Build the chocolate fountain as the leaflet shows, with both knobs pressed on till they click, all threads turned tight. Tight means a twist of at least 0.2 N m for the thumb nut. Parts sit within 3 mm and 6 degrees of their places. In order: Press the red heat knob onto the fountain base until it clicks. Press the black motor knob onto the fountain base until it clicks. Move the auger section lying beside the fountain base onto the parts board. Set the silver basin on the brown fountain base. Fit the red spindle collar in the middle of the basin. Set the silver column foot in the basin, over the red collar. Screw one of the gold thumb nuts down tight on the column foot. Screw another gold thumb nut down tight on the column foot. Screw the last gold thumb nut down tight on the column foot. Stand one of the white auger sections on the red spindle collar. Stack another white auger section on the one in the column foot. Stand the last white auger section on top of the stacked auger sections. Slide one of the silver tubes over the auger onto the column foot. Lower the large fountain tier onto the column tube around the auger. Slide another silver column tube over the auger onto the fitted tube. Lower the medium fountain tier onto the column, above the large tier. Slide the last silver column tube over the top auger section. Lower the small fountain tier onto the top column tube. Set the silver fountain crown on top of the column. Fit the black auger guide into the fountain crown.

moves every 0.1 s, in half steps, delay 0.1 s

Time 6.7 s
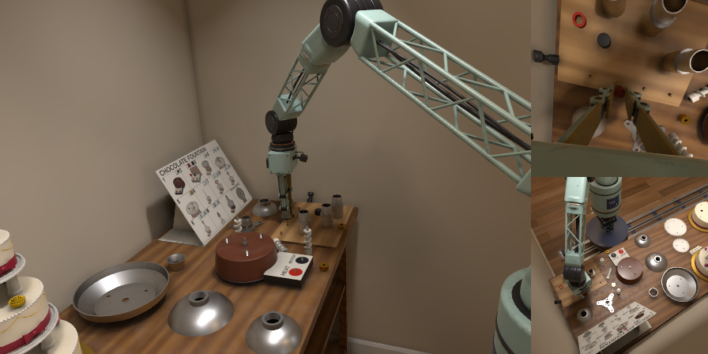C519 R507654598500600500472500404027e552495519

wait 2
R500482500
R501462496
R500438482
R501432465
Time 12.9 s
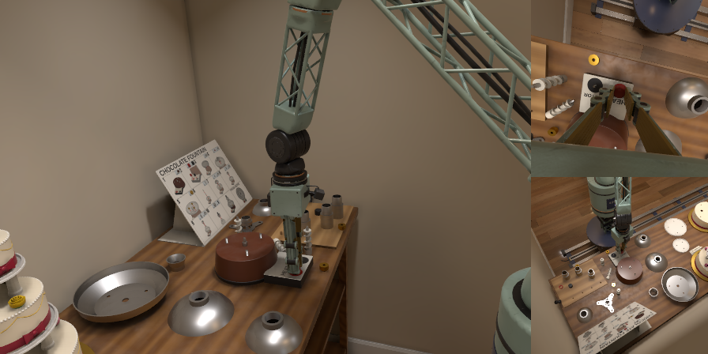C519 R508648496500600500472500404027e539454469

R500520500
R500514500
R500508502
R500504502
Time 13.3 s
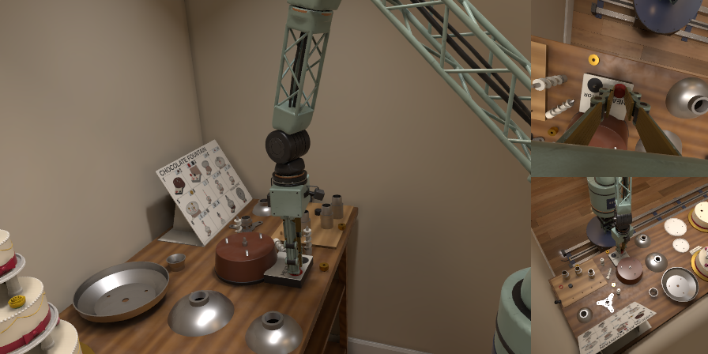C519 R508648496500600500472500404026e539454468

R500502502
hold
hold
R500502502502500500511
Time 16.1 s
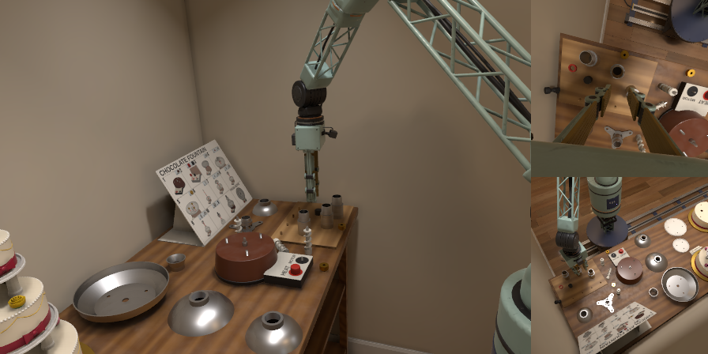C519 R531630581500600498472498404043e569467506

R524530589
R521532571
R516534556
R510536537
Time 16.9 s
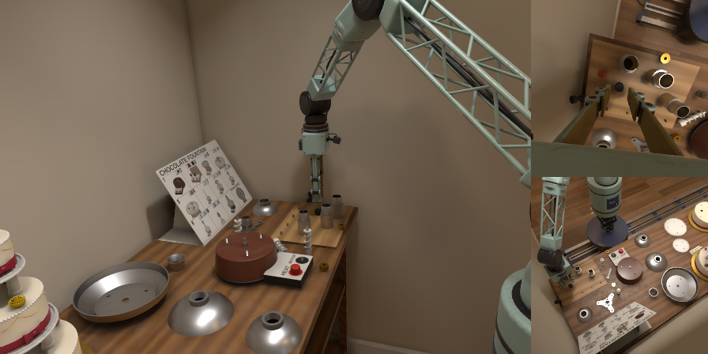C519 R537642602500600499472499404043e571481519

R500508500
hold
R500502500
hold
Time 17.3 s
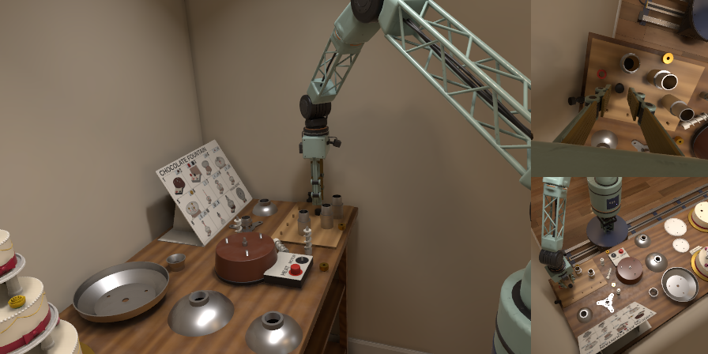C519 R537644602500600500472500404043e571482520

hold
hold
R500514498500502500500
R498528498
R498538500
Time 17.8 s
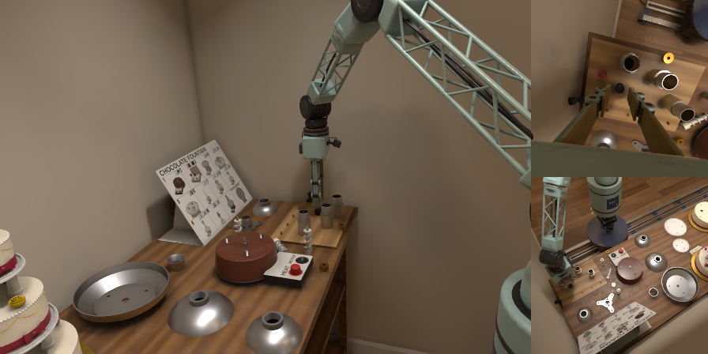C519 R537645602500600500472500404043e571482520

R500538500
R500532500
R500524500
hold
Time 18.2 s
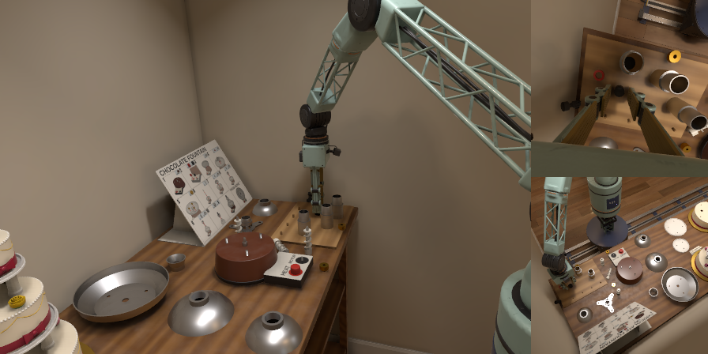C519 R537653602500600500471500404043e569488523

hold
hold
R500500500500500500472
hold
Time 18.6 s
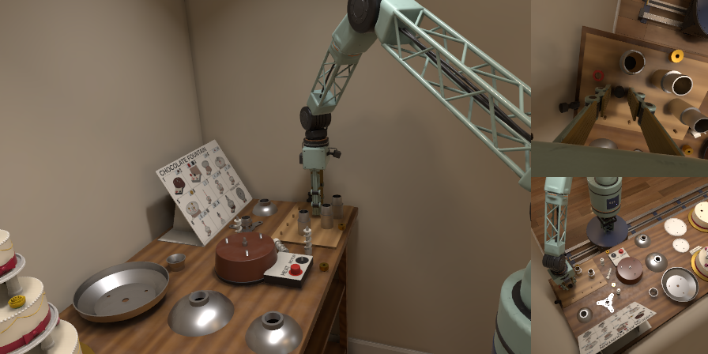C519 R537654602500600500471500404043e569488523

hold
hold
hold
hold
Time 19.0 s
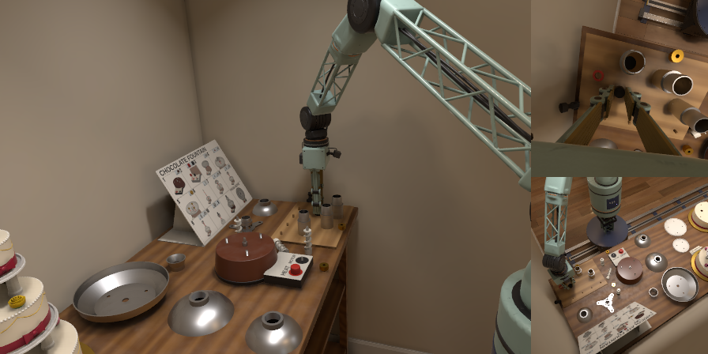C519 R537654602500600500471500404027e569488523

hold
hold
R500484500
R499464496
R497438484
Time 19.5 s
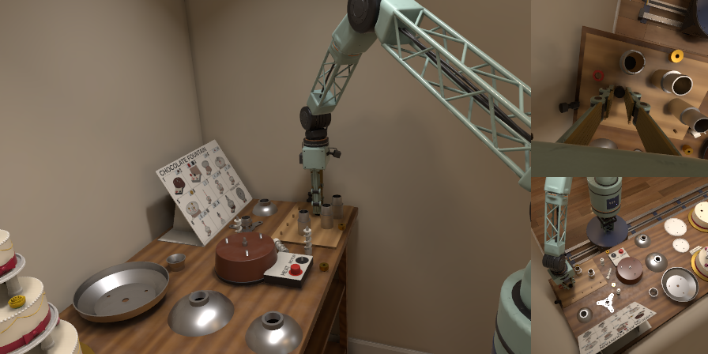C519 R537653602500600500471500404026e570487523

R492424469
R484422444
R480428422
R475442409
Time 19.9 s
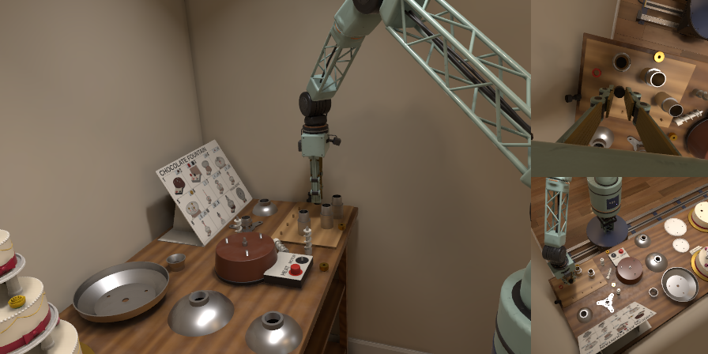C519 R535639595499600501471501404026e571475514

R474450401
R473462397
R472468393
R470476392
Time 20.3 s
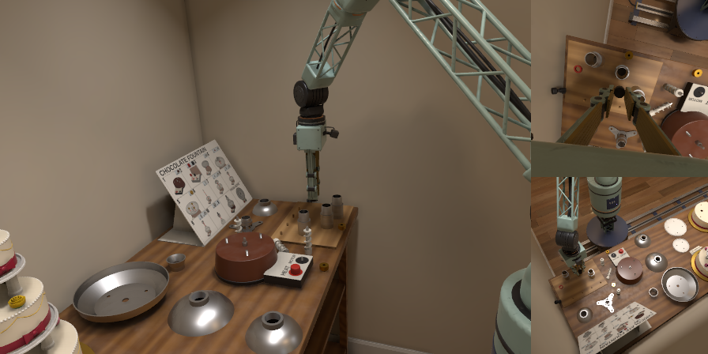C519 R530627572500600502471502404026e568457496

R470482392
R472486392
R471492390
R471500390
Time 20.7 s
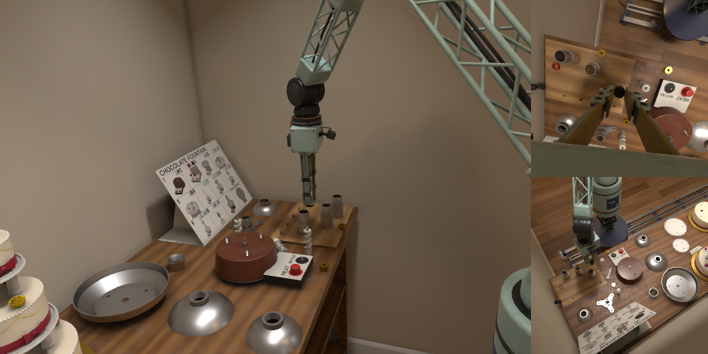C519 R524624550500600502471502404026e564448482

R469508390
R470516392
R472524395496498501500
R475536409
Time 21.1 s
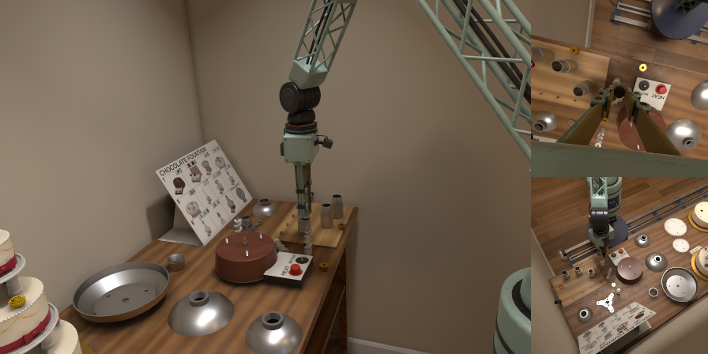C519 R518625530500600502471502404026e560444474

R480544424
R485550448
R491550467
R494544483
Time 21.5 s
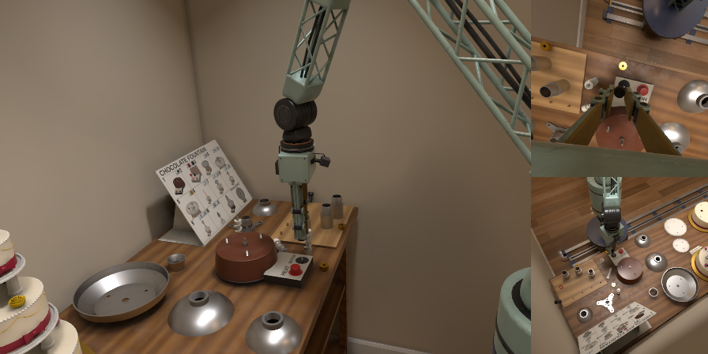C519 R514634513500600501472501404026e551447471

R496536493
R500524498
R500520500
R500512500
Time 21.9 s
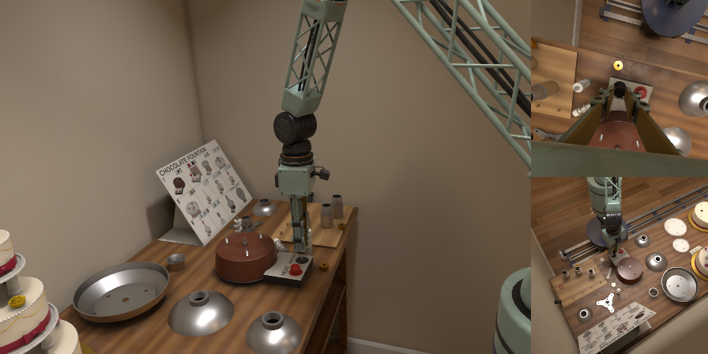C519 R514641511500600500472500404026e549450473

R500506500
hold
hold
R500500500
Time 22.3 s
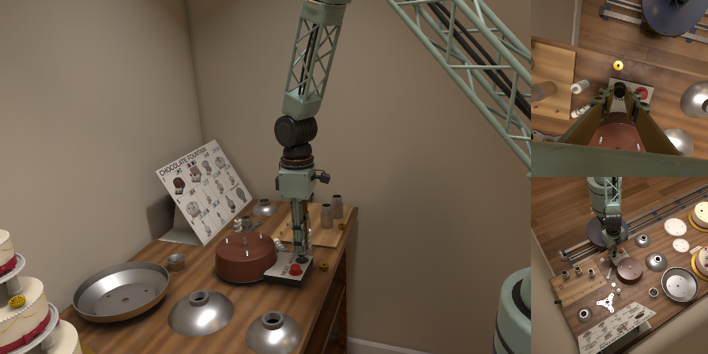C519 R513643511500600500472500404026e548451474

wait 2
R500502500
R500506500
R500508500
R500508500
R500508500
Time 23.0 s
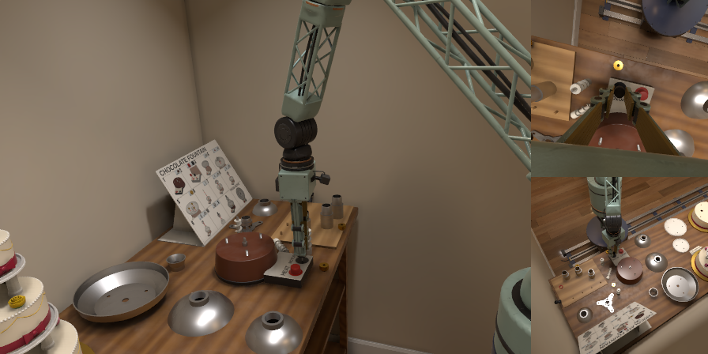C519 R513644511500600500472500404026e548452475

R500510500
R500510500
R500510500
R500510500
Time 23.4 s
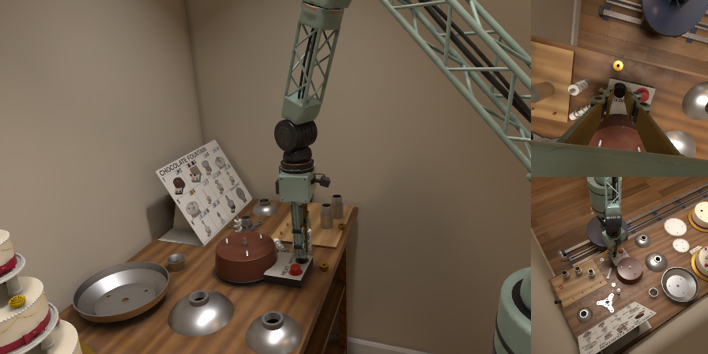C519 R513646511500600500472500404026e546454476

R500510500
R500508500
hold
R500500500
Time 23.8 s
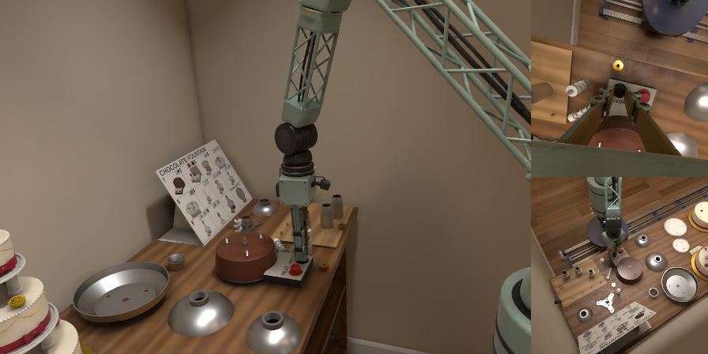C519 R514648511500600500472500404026e546455477

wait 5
R500506500
R500510500
R500514500
R500518500
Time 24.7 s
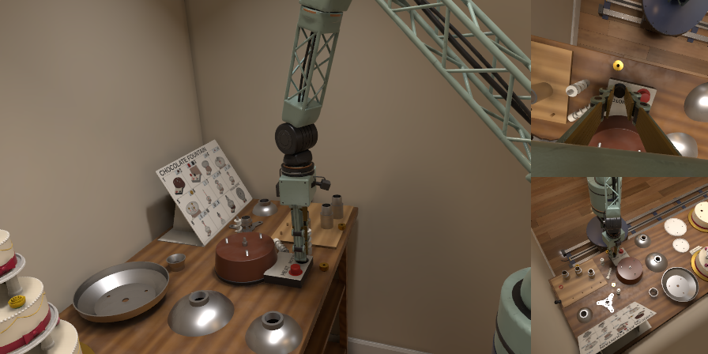C519 R513648511499600500472500404026e546455477

R500522500
R498522500
R498524500
R498526500
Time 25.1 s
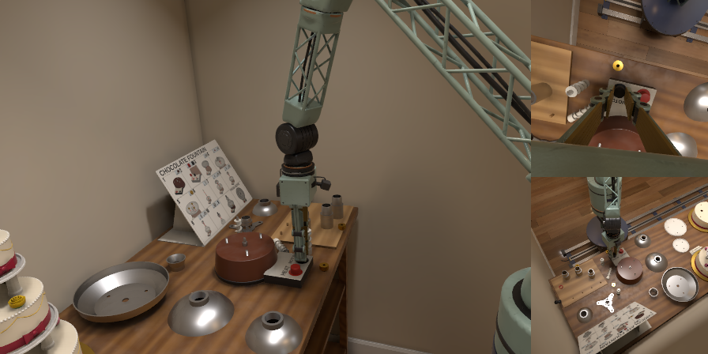C519 R514648511500600500472499404026e546455477

hold
hold
R498520500
R498516500
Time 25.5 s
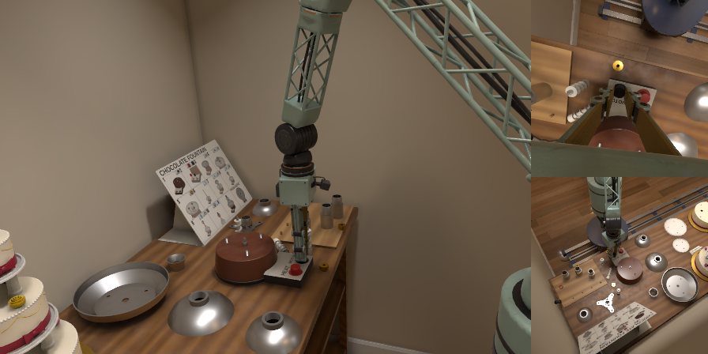C519 R514648511500600499472499404026e545455477

R498510500
R498504500
hold
hold
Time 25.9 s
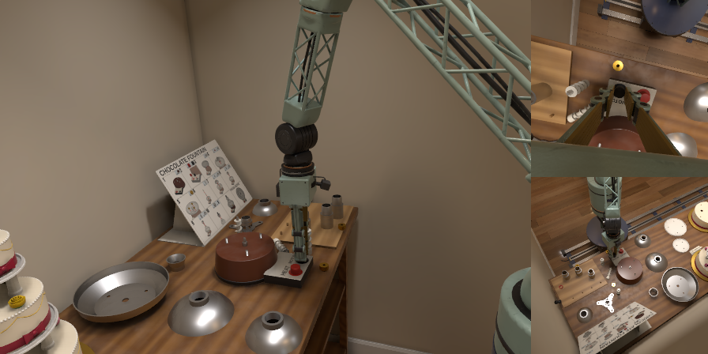C519 R514648511500600500472499404026e546455477

R498504500502500500511
hold
hold
hold
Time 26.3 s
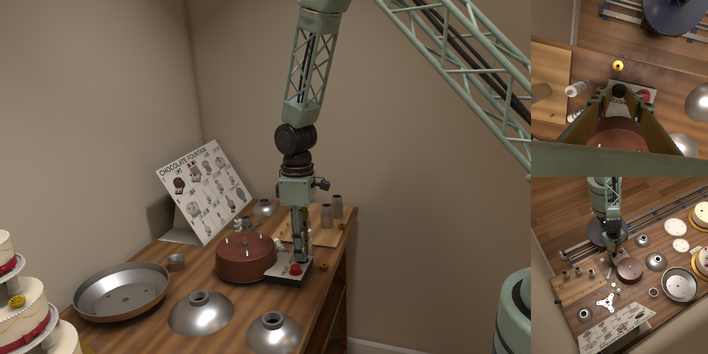C519 R514648511500600500472500404037e545455477

R498494500
R498478500
R500464500500502502500
R500462502498506502500
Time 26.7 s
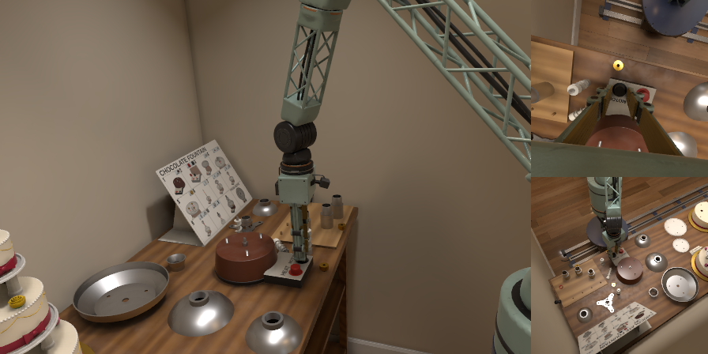C519 R513644511500600501471500404038e547452475

R501466504496512501500
R499464506496518501500
R498456511496524501500
R496448521494530501500
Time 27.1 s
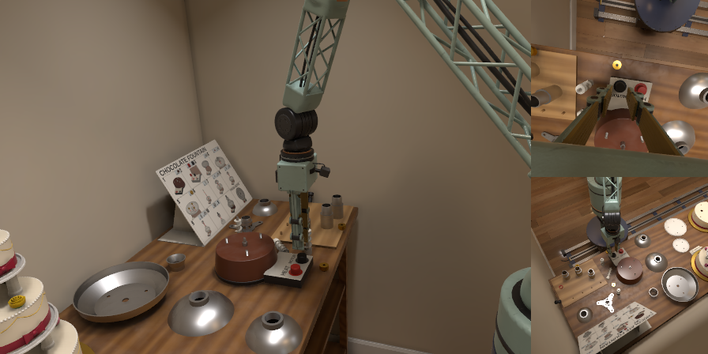C519 R513636513498600499460498409038e552448472

R493444534493534504495
R491448545493536504500
R487464556493538504500
R485480564495538505500
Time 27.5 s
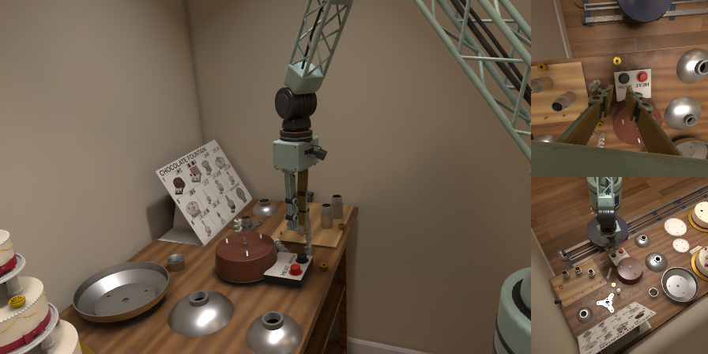C519 R512626520496600495440493420033e557445472

R483504567495536505500
R480526563495538507500
R479544555497538507500
R482552541499536506500
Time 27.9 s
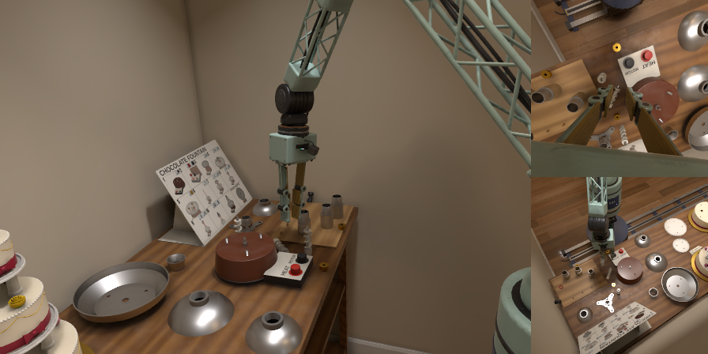C519 R507629534490599492419487443033e558452483

R485554526499532506500
R489550515499526506500
R491540508501520506500
R493534504503516505500
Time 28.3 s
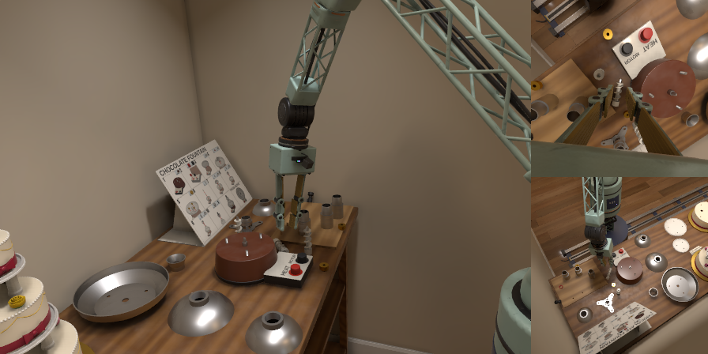C519 R505639538485599492410484460033e556459490

R494530501503512504500
R496530499
R496528499
R498522498
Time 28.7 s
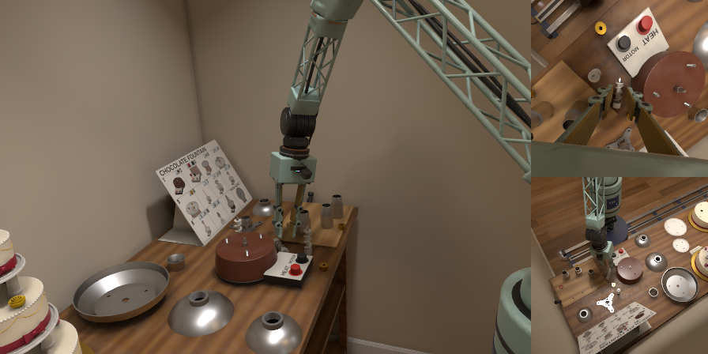C519 R504645538484598494408483465033e553462492

R498512498
R498510498
hold
hold
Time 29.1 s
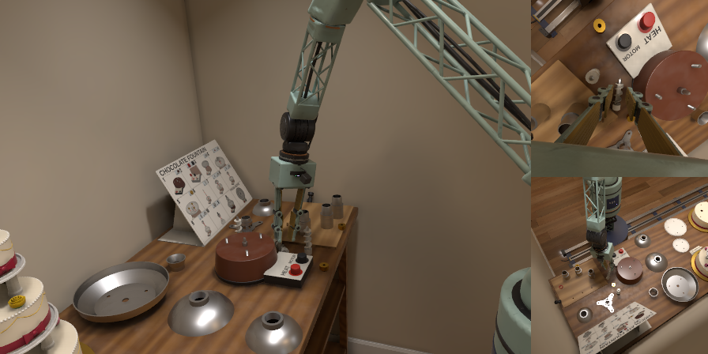C519 R503647538484598494408483465033e552463493

hold
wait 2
R498514498
R495530497500502500500
R495540497
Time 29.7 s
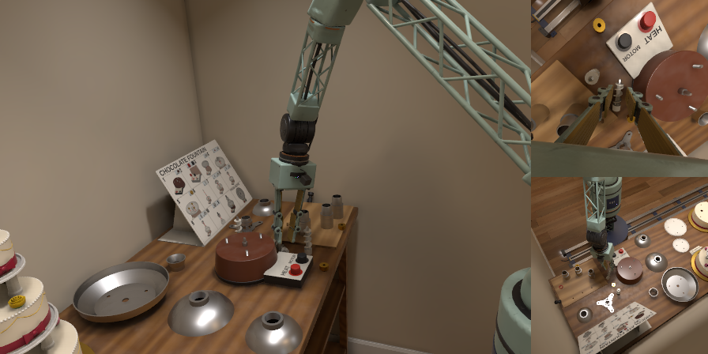C519 R503649538484598494408483465033e552464493

R495536497500500500500
R496530499
R496524499
R498512498
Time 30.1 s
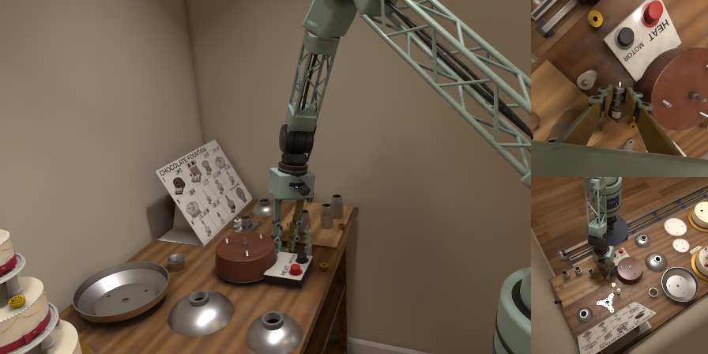C519 R502657537484598494408483465033e548470497

hold
hold
R500498500500500500478
hold
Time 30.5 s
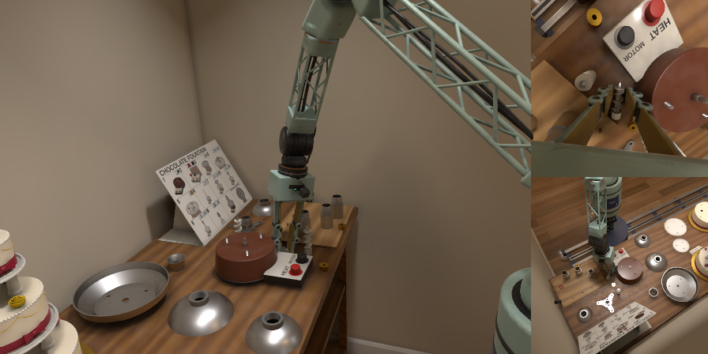C519 R502657537484598494408483465033e548470497

hold
hold
hold
hold
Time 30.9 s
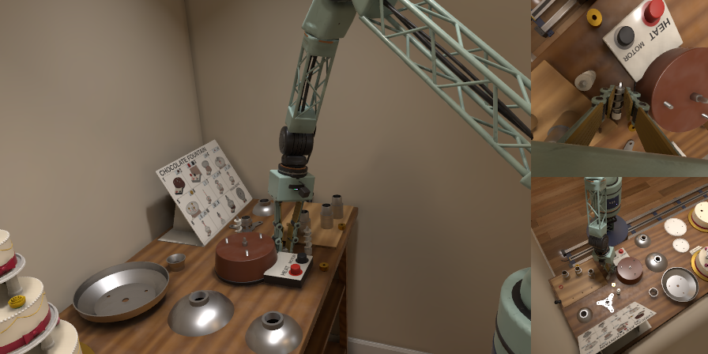C519 R502657537484598494408483465023e548470497

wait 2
R500484500
R500464500
R502450502500502500500
R500450502500506500500
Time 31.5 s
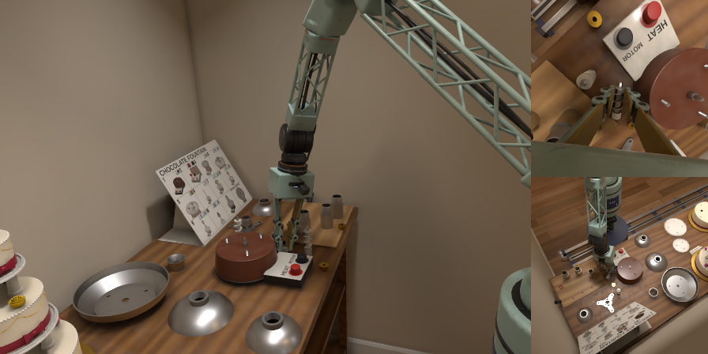C519 R502654537483598494408483465023e549468495

R500458502498510500500
R501464504498512498500
R502466510498518498500
R505460513500524500500
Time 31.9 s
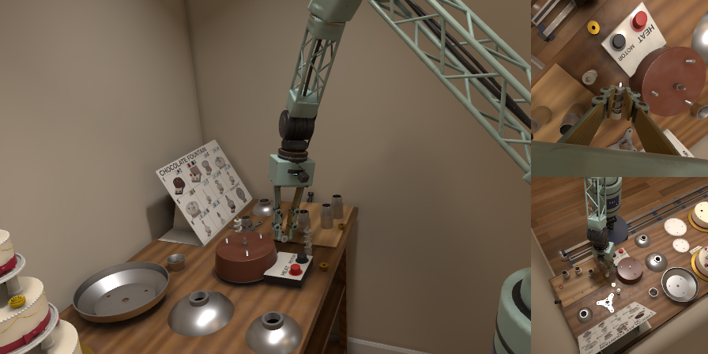C519 R502645538483598495406482471023e553461491

R510452520500530500500
R512450528500534500500
R514450538500538500500
R518456545500538500500
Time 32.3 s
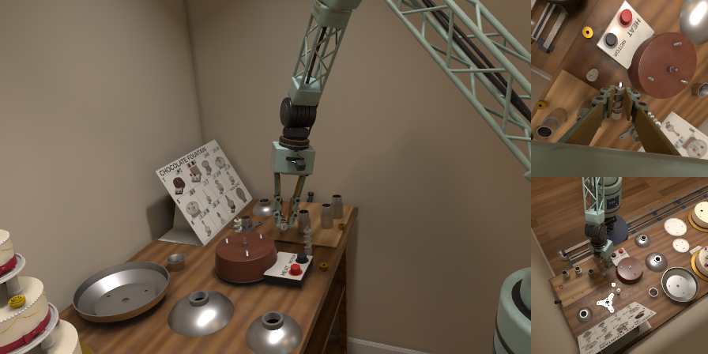C519 R504635542482598498402482492023e557456487

R519464551500538500500
R521470553500538498500
R522480557502538498500
R522486559502538500500
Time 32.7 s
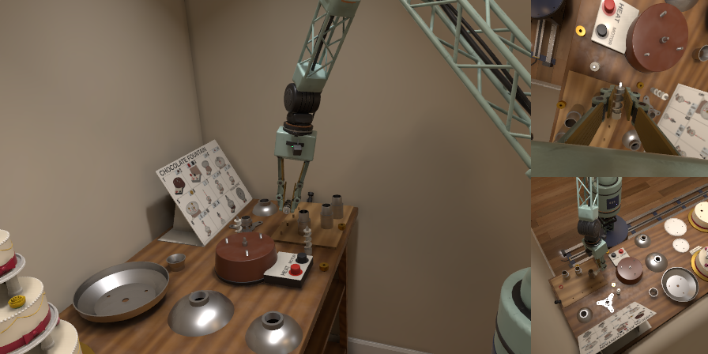C519 R508626554483599503404483523023e563453488

R525492560502538500500
R525498562502538500500
R525504562502538500500
R523508561504538499500
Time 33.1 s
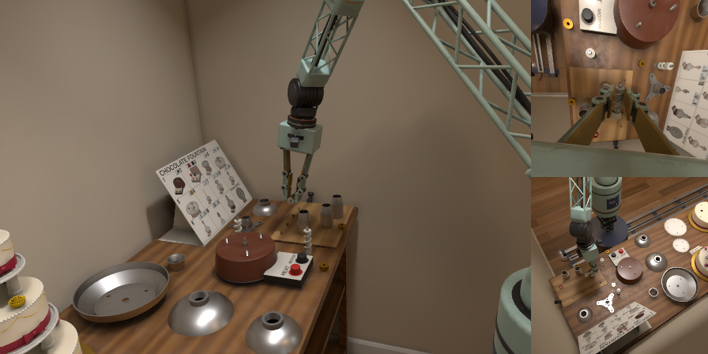C519 R513625565484599506413483546023e566454491

R523512561504538499500
R522516559504538499500
R522522557502538500500
R522524557502538500500
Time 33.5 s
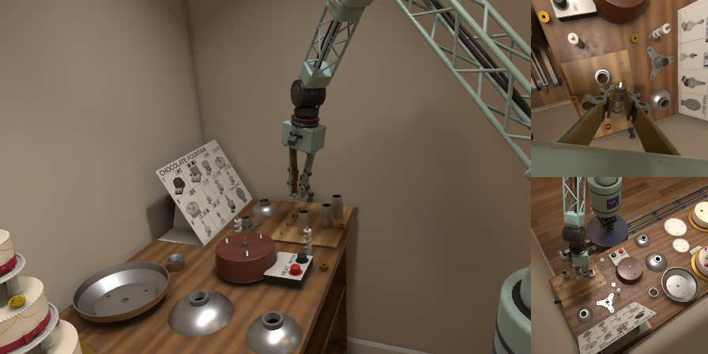C519 R517627578487599511429483568023e567459497

R522532555502540498500
R521536551504540499500
R517540543504536499500
R516542538504534499500
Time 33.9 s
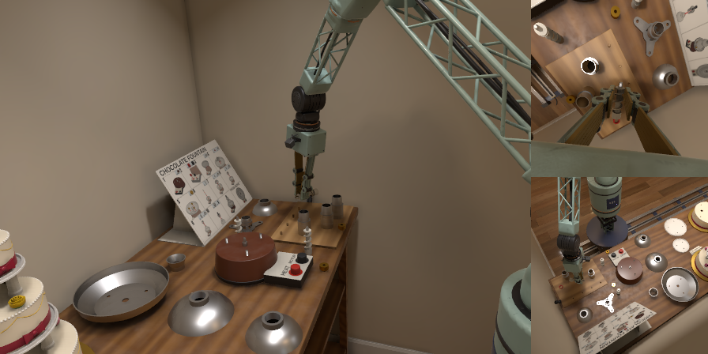C519 R522635590491599514454484587023e566468506

R512542528502530500500
R508536521502526500500
R505530513502520500500
R502530510502514500500
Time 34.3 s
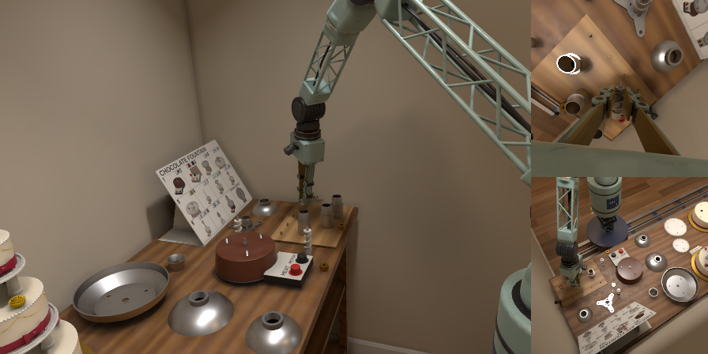C519 R525643596495599515473484595023e565474511

R504534507502510498500
R503540504502508500500
R500538502
R500526500
